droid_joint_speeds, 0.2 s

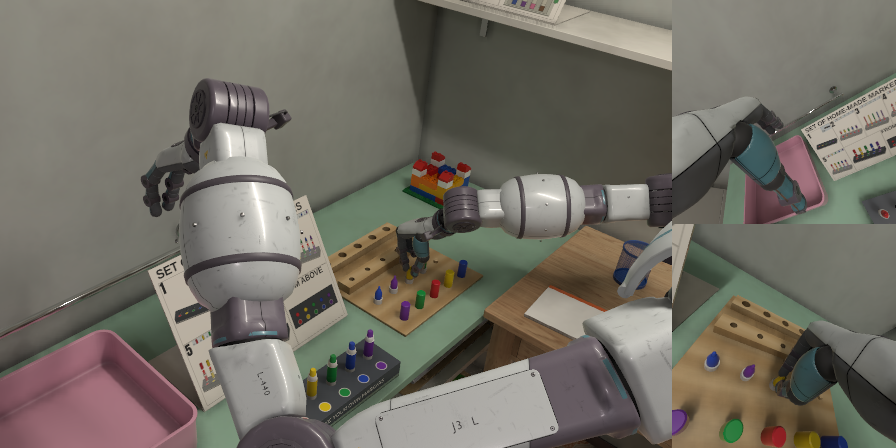R joints 49 49 -56 95 24 -62 62, 721 -323 52, -1 -1 -100, 97 -26 0, 0, tips 21 42 153, 24 70 155, 9 54 88. L joints 67 44 -28 103 47 -96 29, 752 316 465, 0 0 -100, -100 0 0, 119, tips 22 14 152, 30 -130 154, 6 -130 154. Torso joints 541. Base. Camera 22 889 1050, 52 -67 -54, -77 -64 6

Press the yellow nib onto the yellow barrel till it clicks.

[0.03, 0.04, 0.03, 0.09, 0.05, -0.09, -0.02, 1.00, 0.000, 0.000, 0.000, 0.001, -0.005, -0.001, 0.000, 0.000, -0.012, 0.00, 0.00, 0.00, 0.00, 0.00, 0.00, 0.00, 0.00, 0.000, 0.000, 0.000, 0.000, 0.000, 0.000, 0.000, 0.000, 0.000, 0.000, 0.000, 0.000, 0.00]
